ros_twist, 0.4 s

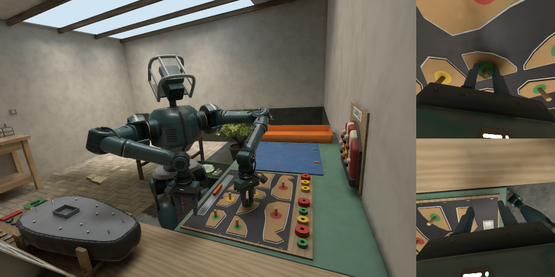R 459 -144 86, -1 0 -100, -71 -71 1, 54. L 478 133 30, 0 0 -100, 11 -99 0, 31. Base. Camera 1158 -375 559, -86 44 -25, 47 88 -10

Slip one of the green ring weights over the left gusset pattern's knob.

right_twist: {linear: {x: 0.000, y: 0.000, z: 0.000}, angular: {x: 0.00, y: 0.00, z: 0.00}}
right_gripper: {position: 0.054}
left_twist: {linear: {x: 0.000, y: 0.000, z: -0.002}, angular: {x: 0.02, y: 0.00, z: 0.00}}
left_gripper: {position: 0.062}
cmd_vel: {linear: {x: 0.000, y: 0.000}, angular: {z: 0.000}}
